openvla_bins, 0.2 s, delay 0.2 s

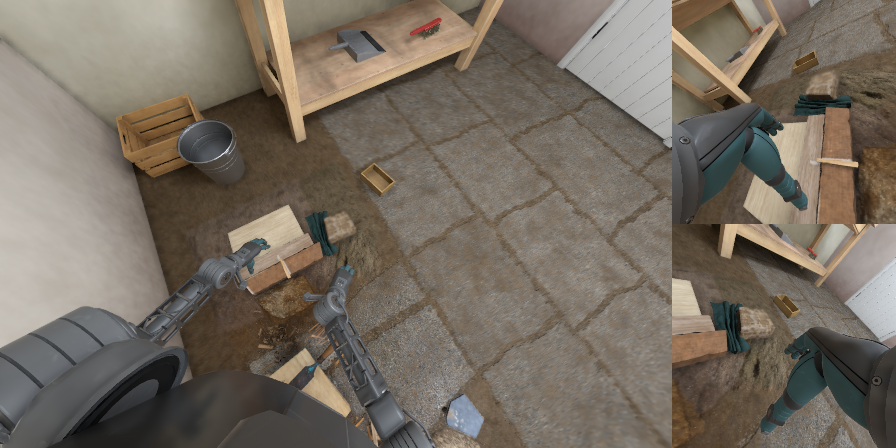R 11 225 876, 0 36 93, 42 -84 33, 96, tips 15 -12 123, 21 106 124, 4 106 125, -13 107 122. L -303 136 887, 0 36 93, -42 84 -33, 96, tips 15 12 123, 21 -106 124, 4 -105 125, -13 -107 122. Base. Camera 1155, 0 -36 -93

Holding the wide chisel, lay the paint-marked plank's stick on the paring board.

128 128 128 128 128 128 255 128 128 128 128 128 128 128 128 128 128 128 128 128 128 128 128 128 128 191 128 128 128 127 128 128 129 134 108 130 137 97 128 128 128
